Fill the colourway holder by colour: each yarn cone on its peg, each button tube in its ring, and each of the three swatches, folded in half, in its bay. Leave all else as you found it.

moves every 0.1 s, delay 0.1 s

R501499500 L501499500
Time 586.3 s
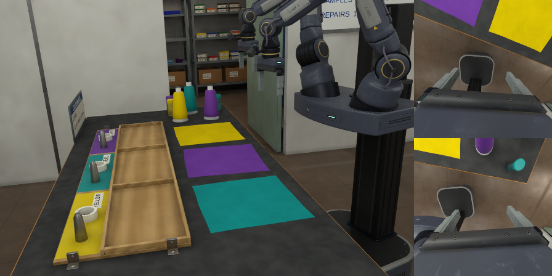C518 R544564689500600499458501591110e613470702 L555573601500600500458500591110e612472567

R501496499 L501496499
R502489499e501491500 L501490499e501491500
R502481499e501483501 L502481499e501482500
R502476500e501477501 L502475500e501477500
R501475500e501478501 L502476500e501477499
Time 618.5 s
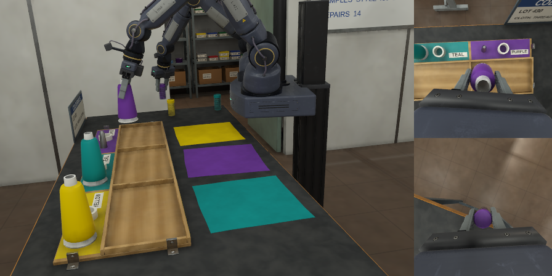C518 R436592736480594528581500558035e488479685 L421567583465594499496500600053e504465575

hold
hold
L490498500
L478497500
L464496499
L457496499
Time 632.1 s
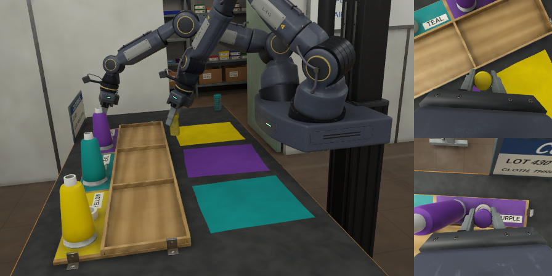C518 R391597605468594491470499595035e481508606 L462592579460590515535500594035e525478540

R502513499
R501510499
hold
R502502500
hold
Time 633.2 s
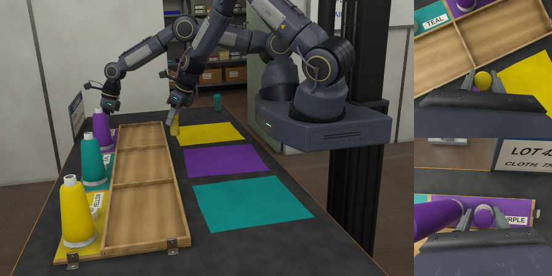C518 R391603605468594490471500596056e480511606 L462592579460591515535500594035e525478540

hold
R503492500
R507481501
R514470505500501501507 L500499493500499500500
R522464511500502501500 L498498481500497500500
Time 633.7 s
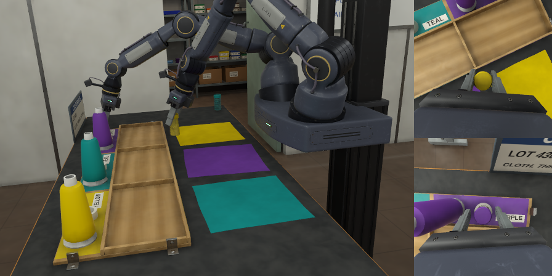C518 R393598605467594491471499596057e481508607 L462592579460591515535500594035e525478540

R531471520500504500500 L496496465500495500500
R538482530500506500500 L493495451500493500500
R543494536500507500500 L492495444500491500500
R544499538500508501500 L491495442500490500500
R544499539500509501500 L491495442500491500500
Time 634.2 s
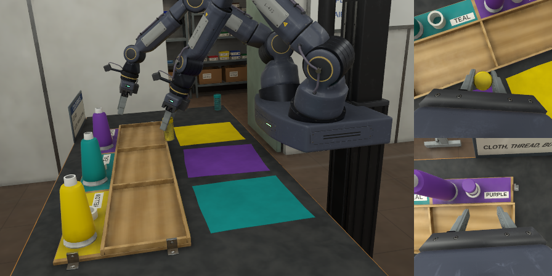C518 R408589617466594493478499598064e491487613 L459591561459591511525500597035e524474531

R544499539500509501500e520479518 L492495441500491500500
R545499539500508500500 L492495440500490500500
R544499538500508500500 L492495441500491500500
R545499540500509500500 L491495439500491500500
R545499539500509501500 L492495440500491500500
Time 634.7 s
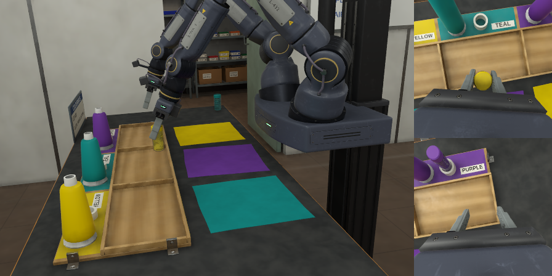C518 R433589639463593499495499600064e503475624 L453588528458591503507500600035e522472514

R545500539500509501500 L492495441499490500500
R545500540500509501500 L491495441499490501500
R544499539500508500500 L491495442500491501500
R543499538500508500500 L492495441500491500500
R544499539500508501500 L492495441500491500500
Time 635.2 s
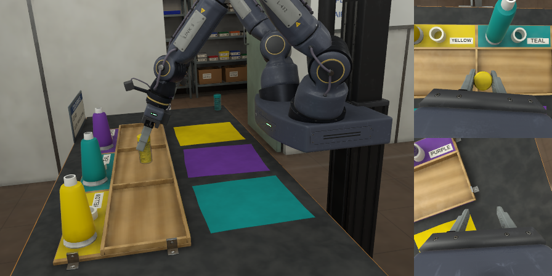C518 R454589657462592504510499600064e517469638 L448586501458590496492500600035e522472496

R545500540500509501500 L492495441500491500500
R545499540501509501500 L492495442500491500500
R544499538500508501500 L492495445500491500500
R545500539500508501500 L493496452500492501500e502511474
R545500540500509501500 L495497465500494501500
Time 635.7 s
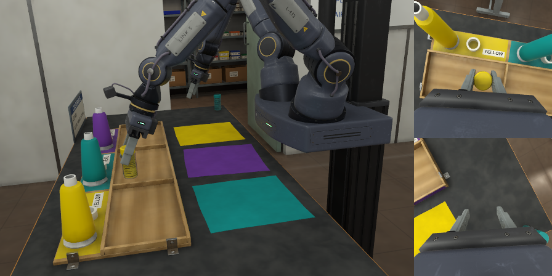C518 R477589677462592511524499597064e533467650 L443584470459591490476500597035e523476479

R545500540500509500500 L498497478
R546500541500509500500 L499498491
R545500540500509501500
R544500538500509501500
R538499532500507501500 L501499500
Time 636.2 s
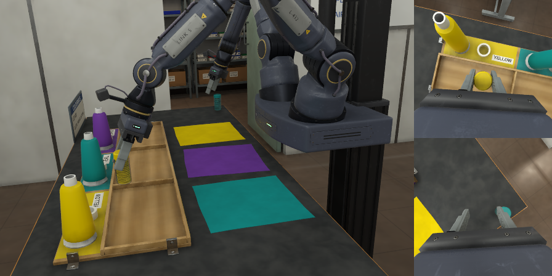C518 R499589697463591516539499592064e548468658 L441583460459590488471500596035e524479473

R528499524500505501500
R518500515500504500500
hold
R503499501
hold
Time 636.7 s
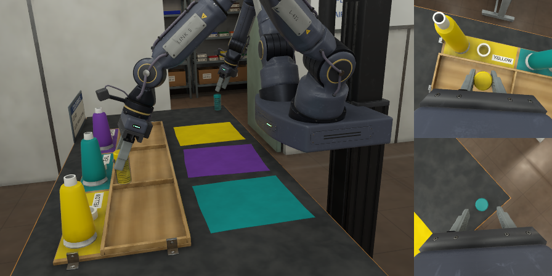C518 R512589708464591519547500588064e554470660 L441583460459590488471500596035e523479473

hold
hold
R496508501501500501500 L491501496
R491518503501499501500 L480503492
R487526504 L467506489500499499500
R486527506 L459507486
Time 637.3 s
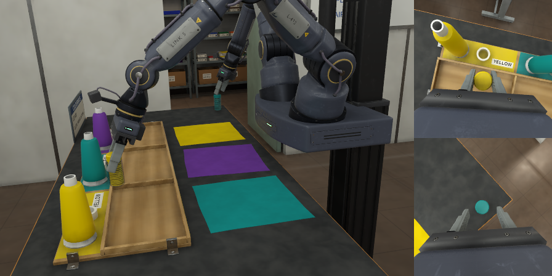C518 R509594709463591520546500589064e554472664 L435584458460591488470500596035e521482473

R489524505500500501500 L459512487
R493518503500500501466 L466518487
R497510502 L478520491
R499505500 L488518495
R501500500 L496510498
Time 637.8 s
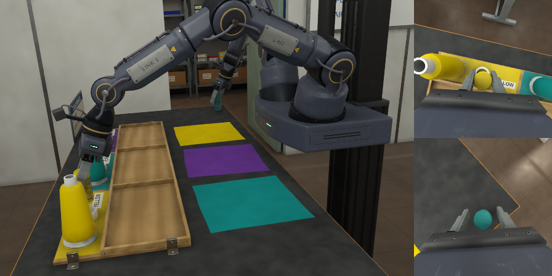C518 R504604711462591520546500589064e552482672 L418593453460591487470500595035e509500471

hold
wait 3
R501499499500500500494
hold
R501497499
R501488499
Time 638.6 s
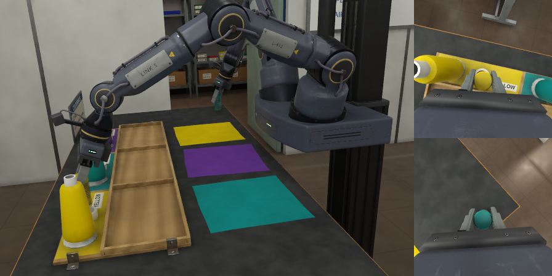C518 R505604711462591520546500589035e552482672 L417595453460591487470500595035e508503471

R500477497
R493470486500498500500
R486470473500496500500
R480480460500494500500
R477491453500493500500
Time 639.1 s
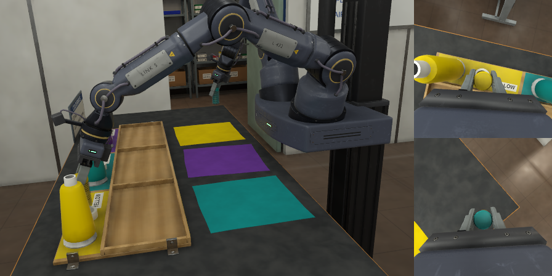C518 R502595708462590519544500590035e550473664 L417594453460591487470500595035e508503471

R474497448500493500500
R474498448500492500500
R475498449500492501500
R475498449500493501500
R474498449500493500500
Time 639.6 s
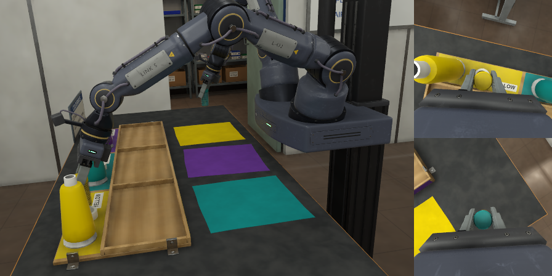C518 R488591681460590514532500595035e543468656 L417595453460591487470500595035e508503471

R473498448500492500500
R474498449500492500500
R475498450500493500500
R474497448499493500500
R474497448500493500500
